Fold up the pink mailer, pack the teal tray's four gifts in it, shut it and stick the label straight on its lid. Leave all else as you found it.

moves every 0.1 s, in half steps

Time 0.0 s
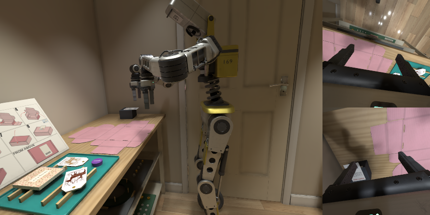C512 R455539540500600500486500401110e514511572 L485535445500600500486500401110e512492379

hold
B500500502
B501500507
B502500514
B503500521
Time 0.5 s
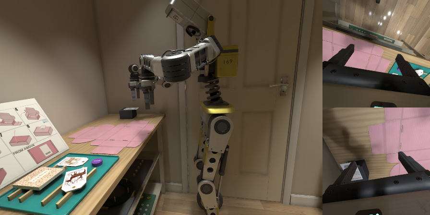C512 R453539536500600500489500401110e511511571 L486535442500600500489500401110e514492377

B504500527
L501500498 B505500534
R499500497 B506500540
B507500546
B507501552
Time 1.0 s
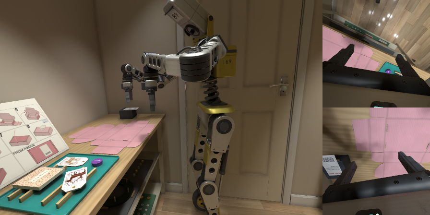C512 R444539517500600500504500400110e498511561 L491535429500600500505500400110e527492370

B508501557
B509500562
B509500566
R500500500 L500500500 B510501570
B511501573
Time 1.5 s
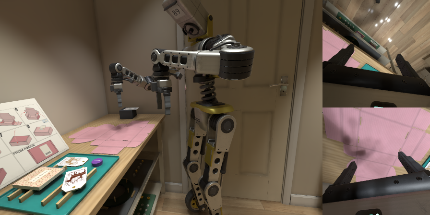C512 R436539483500600500529500404110e477511539 L504535410500600500530500404110e553492362

B511501576
B511501578
B511501580
R501500498 B511501582
B512501583
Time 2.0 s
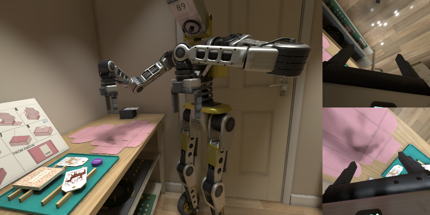C512 R438539440500600500557500418110e460511507 L525535391500600500557500418110e586492360

B512501582
B512501581
B511501580
B511500579
B511500577
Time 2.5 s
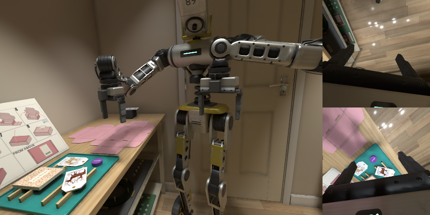C512 R454539399500600500580500439110e454511470 L551535380500600500580500440110e619492370

B510501574
B510501570
B510501566
B509500562
R497500501 B508500558
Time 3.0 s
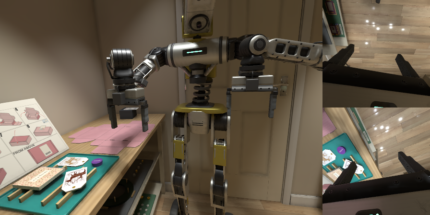C512 R475539371500600500593500462110e458511438 L575535377500600500593500463110e643492385

B507500553
B507501547
B506501541
B505500534
B504500528
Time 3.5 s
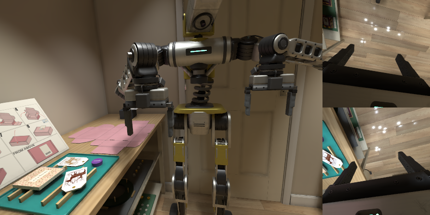C512 R492539356500600500597500478110e465511418 L590535378500600500598500478110e657492399

L497500501 B503500522
L498500499 B502500515
R497500501 B501500508
B503500502
B513500500
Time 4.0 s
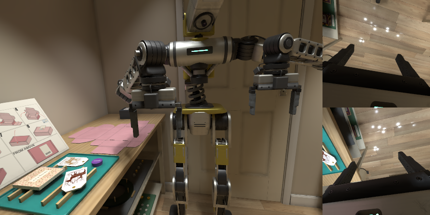C512 R497539353500600500598500482110e467511413 L593535379500600500598500482110e660492402

B527500500
B541500500
B551500500
B557500500
B557500500
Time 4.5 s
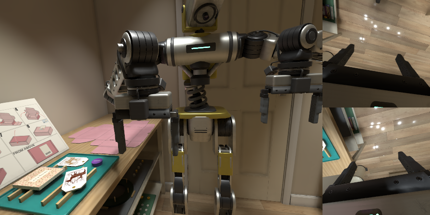C512 R492539327500600500598500481110e463511390 L588535353500600500598500482110e656492380

B553500500
B544500500
B532500500
B518500500
B505500499
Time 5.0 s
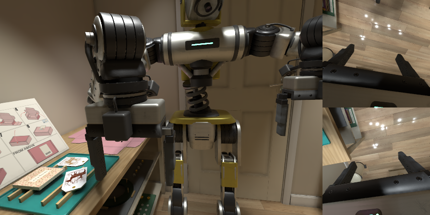C512 R488539308500600500598500481110e459511369 L585535334500600500598500482110e652492358

B498500495
B498500490
B500500484
B501500478
L498500499 B500500473
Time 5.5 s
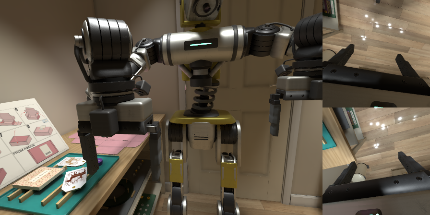C512 R482539313500600500597500476110e456511373 L579535333500600500597500476110e648492354

R499500502 B500500468
B500500462
B501500457
R497500501 B501500452
B500500448
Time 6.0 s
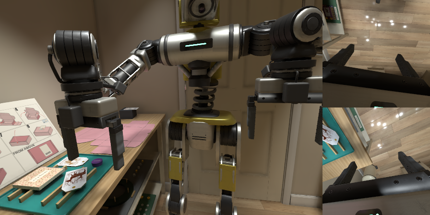C512 R463539325500600500592500460110e449511388 L563535329500600500592500461110e636492338

B500500444
B500500440
L498500499 B500500436
B500500432
B500500429
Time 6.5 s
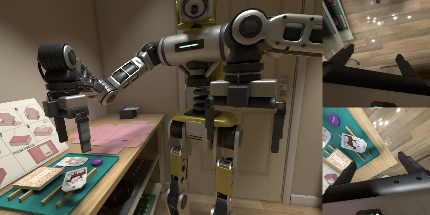C512 R443539345500600500581500441110e442511412 L541535327500600500581500442110e611493319

B500500426
B500500424
B500500422
R499500502 B500500420
B500500418
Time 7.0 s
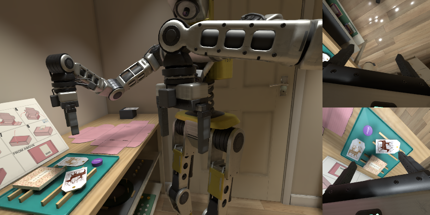C512 R421539383500600500557500418110e442511443 L508535334500600500558500418110e576493305

B500500417
B500500417
B500500417
B500500417
B500500417
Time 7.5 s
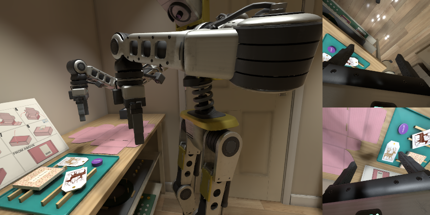C512 R414539425500600500528500404110e452511475 L480535351500600500529500404110e536493301

B500500418
B500500419
B500500421
B500500423
B500500425
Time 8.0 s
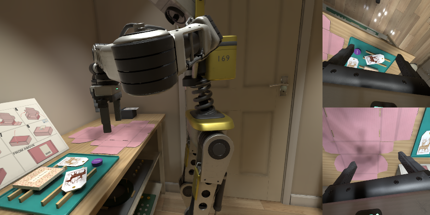C512 R418539462500600500500500400110e471511502 L461535372500600500501500400110e497493310

B500500428
B500500431
B500500435
B500500439
R499500497 B500500442
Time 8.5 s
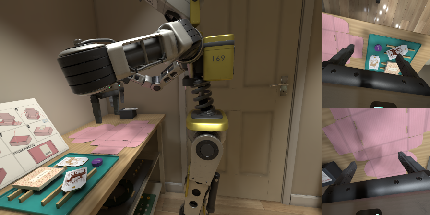C512 R431539494500600500474500403110e493511518 L450535395500600500475500403110e468493327

B500500446
B500500451
B500500456
B500500461
B500500466
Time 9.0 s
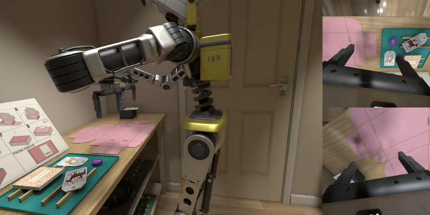C512 R445539513500600500457500410110e510511526 L445535414500600500458500409110e451493343

L501500498 B500500471
B500500476
B500500482
R499500497 B500500488
B500500494
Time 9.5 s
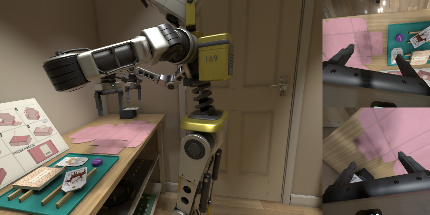C512 R452539521500600500450500414110e519511529 L444535422500600500450500413110e444492351

hold
hold
hold
R500510500e500510500 L500510500e500510500
R500526500e500526500 L500526500e500526500
R500540500e500538500 L500538500e500538500
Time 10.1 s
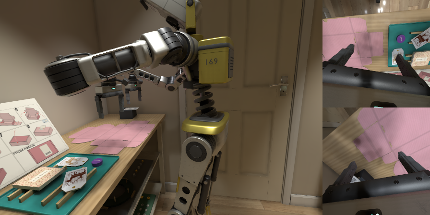C512 R453543521500600500449500414110e519514529 L444539422500600500450500414110e444495351

R500544500e500542500 L500542500e500542500
R500540500e500540500 L500540500e500540500
R500526500e500530500 L500528500e500530500
R500510500e500514500
hold
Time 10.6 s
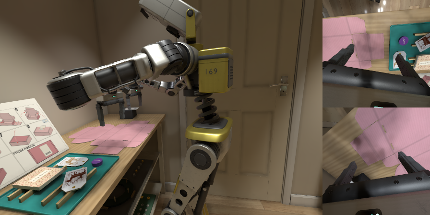C512 R453550521500600500449500414110e519523529 L444546422500600500450500413110e444504351

hold
L500502500
hold
hold
L503500503501500498500
L508502507503498497500
